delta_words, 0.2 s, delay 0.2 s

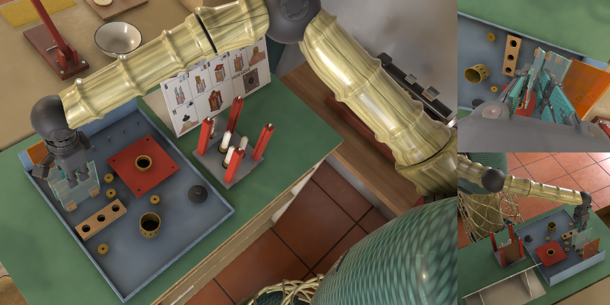R -224 887 442, -1 100 0, -68 -1 73, 19. Base. Camera 1056, 14 85 51, 99 -17 0

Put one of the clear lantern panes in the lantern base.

R down 17 tipaway 0 B500500500
